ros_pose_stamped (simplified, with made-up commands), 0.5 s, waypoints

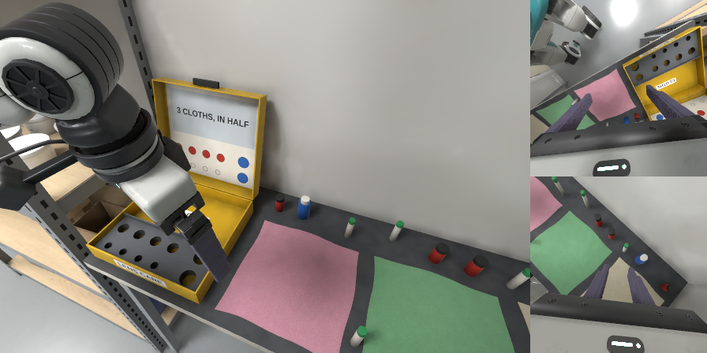R 345 -525 155, 40 12 -91, 28 -96 0, 44. L 366 124 238, 13 -11 -99, 63 77 0, 128. Base. Head 3 41. Camera 154 4 551, 75 4 -66, 5 -100 0
right_pose: {position: {x: 0.3447, y: -0.5248, z: 0.1553}, orientation: {x: -0.967, y: -0.137, z: -0.212, w: 0.031}}
right_gripper: {position: 0.0440}
left_pose: {position: {x: 0.3660, y: 0.1242, z: 0.2378}, orientation: {x: 0.335, y: 0.938, z: -0.030, w: 0.081}}
left_gripper: {position: 0.1280}
base: {forward: 0.0000, left: 0.0000, turn_left: 0.000}
head: {pan: 0.051, tilt: 0.720}

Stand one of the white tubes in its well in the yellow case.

left_pose: {position: {x: 0.3572, y: 0.0729, z: 0.2216}, orientation: {x: 0.417, y: 0.904, z: -0.040, w: 0.086}}
left_gripper: {position: 0.1002}
head: {pan: 0.050, tilt: 0.720}
